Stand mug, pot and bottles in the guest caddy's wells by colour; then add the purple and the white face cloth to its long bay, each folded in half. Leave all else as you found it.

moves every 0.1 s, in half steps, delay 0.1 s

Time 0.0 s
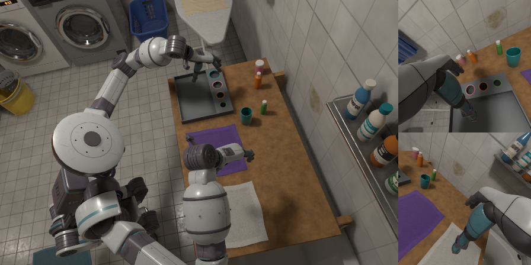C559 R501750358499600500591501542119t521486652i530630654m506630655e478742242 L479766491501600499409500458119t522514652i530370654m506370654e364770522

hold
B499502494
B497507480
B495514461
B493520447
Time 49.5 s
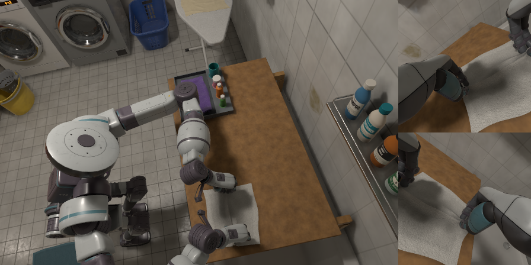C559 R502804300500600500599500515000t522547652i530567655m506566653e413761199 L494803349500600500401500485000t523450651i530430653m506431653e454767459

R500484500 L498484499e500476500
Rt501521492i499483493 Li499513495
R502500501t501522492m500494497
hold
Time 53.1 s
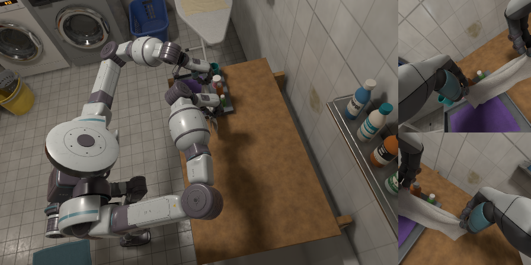C559 R483770436506600501598494518000t522547653i530567655m506565654e477726315 L475770485506600501402506482000t523450651i529429654m506431653e352758532

R485502607 L483504606501498498500
R486506601502498497500 L485506600502498497500
R488508595502500497500 L488508595
R488508586503500495500 L490510587502500497500
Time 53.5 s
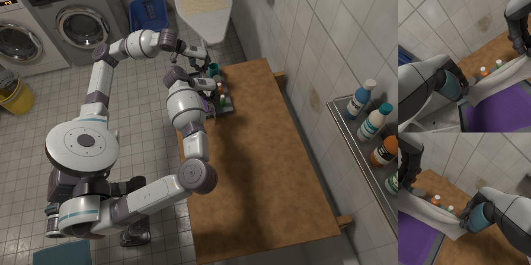C559 R480771459508600501598492518000t522547653i530567655m506565654e473726338 L472771507508600502402508482000t523450651i529429654m506431653e339759532

R491508569 L491508569
R495506548 L494506550
R499502525501500498500 L497502524501500498500
hold
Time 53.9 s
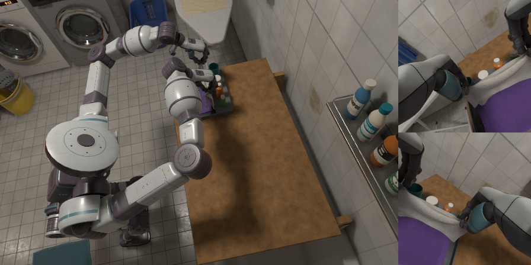C559 R478772473509600502598491518000t522547653i530567655m506565654e468726352 L470772521509600502402509482000t523450651i529429654m506431653e333760532

L501500498
L500500500
hold
hold
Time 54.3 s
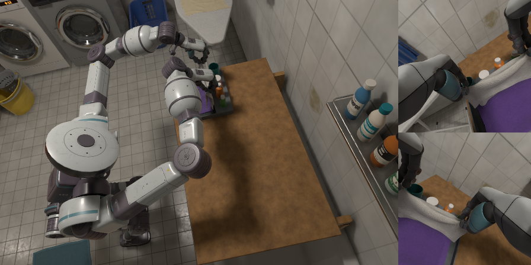C559 R478772473510600502598490518000t522547653i530567655m506565654e468726353 L470773521509600502402510482000t523450651i529429654m506431653e333760532

hold
hold
R504518500500500496500 L503518499500500496500
R504536500501500491500 L503536499501500491500
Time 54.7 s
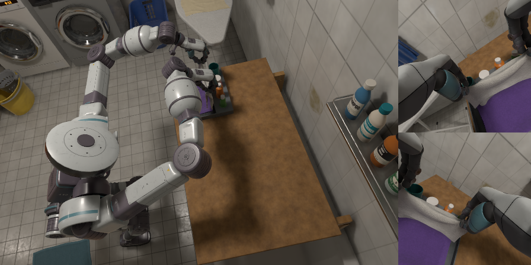C559 R479773473511599502598489518000t522547653i530567655m506565654e468727353 L471774521511599503402511482000t523450651i529429654m506431653e332760532

R488542497503500488500 L485542498503500488500t501484494
R464536495504500486500 L463534496502500485500e424502490
R443532490502500485500 L442530489502500485500e405502483
R434532489502500485500 L431530487502500485500e398504477
